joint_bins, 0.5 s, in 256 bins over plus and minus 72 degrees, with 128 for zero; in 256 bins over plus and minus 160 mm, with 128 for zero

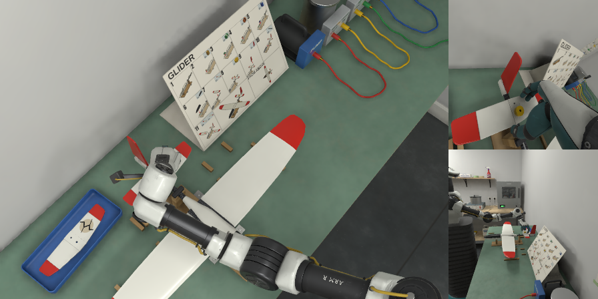R joints 57 -4 41 -36 -81 66, 670 -283 138, 0 0 -100, 47 -88 0, 63, tips 15 8 124, 24 85 126, 6 85 125, -10 41 65, -21 39 59. Torso joints 417. Base. Camera 293 131 1441, 18 -39 -90, -87 -48 3

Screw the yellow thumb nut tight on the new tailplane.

116 127 160 127 124 109 166 128 128 128 128 128 128 128 128 128 128 127 128 128 128 128 128 128 128 128
